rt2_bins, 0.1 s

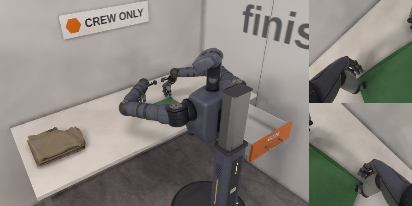R 632 -129 842, -19 -1 -98, 98 3 -19, 28, tips 15 26 124, 21 68 125, 4 69 126, -13 69 122, -28 71 109. L 630 105 843, -19 0 -98, -98 2 19, 28, tips 15 -25 125, 21 -68 125, 4 -69 125, -13 -69 122, -28 -71 109. Base. Camera -849 952 1877, 72 -46 -51, -56 -83 -4

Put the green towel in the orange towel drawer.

0 132 129 128 128 122 128 171 128 128 128 128 128 128 128 128 128 128 128 128 128 128 128 132 127 128 128 122 128 174 128 128 128 128 128 128 128 128 128 128 128 128 128 128 128 128 128 128
